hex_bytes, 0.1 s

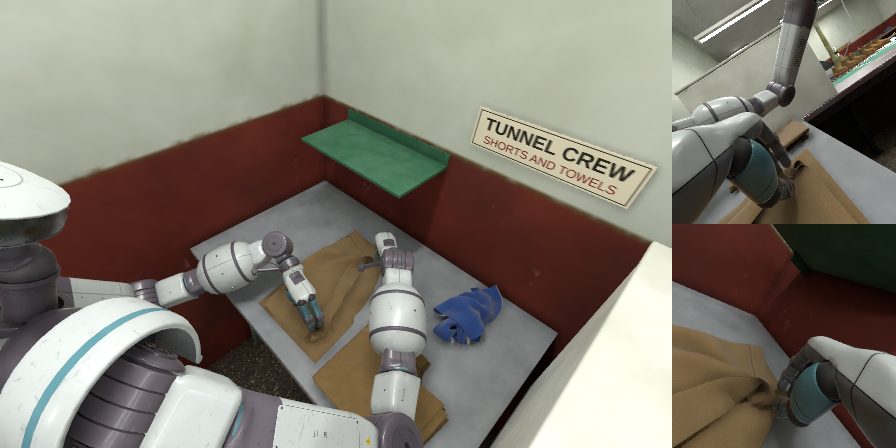R 162 903 835, 2 94 34, 4 -34 94, 14, tips 22 42 154, 30 78 154, 6 74 155. L -73 911 575, 27 88 -39, -51 47 72, 17, tips 21 -37 153, 30 -76 155, 6 -73 154. Base. Camera 952, 0 67 74, 100 0 0

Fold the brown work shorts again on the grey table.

800800800800800800F348018138008007F18008007ED800800800800800800800EC48057E7800800811801800813801800800800
